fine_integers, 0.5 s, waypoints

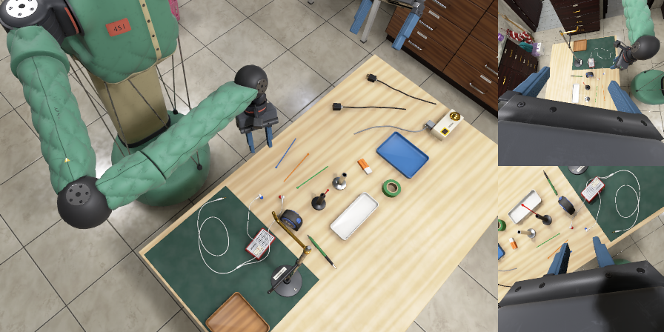R 656 106 265, 43 -12 -90, -31 -95 -2, 44. L 742 329 646, 27 -69 -67, -92 2 -39, 110. Camera 1061 -299 1292, -33 29 -90, 61 79 4
65594,10623,26530,29728,-4761,7041,4407,74220,32891,64570,16975,-20468,11219,11000

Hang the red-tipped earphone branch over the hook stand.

71910,15957,12168,29013,-7526,5555,4407,74264,32872,64542,16973,-20478,11226,11000
